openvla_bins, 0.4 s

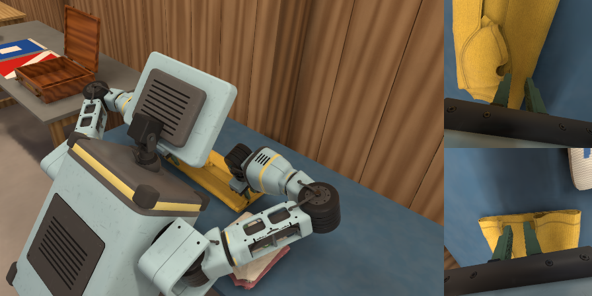R 99 158 1229, 22 61 76, -66 67 -34, 20. L -164 44 1356, 20 63 75, -67 65 -37, 24. Base. Camera 872, 3 -81 -58

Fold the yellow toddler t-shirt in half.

124 113 111 103 113 148 46 121 120 109 112 118 139 56 128 128 128
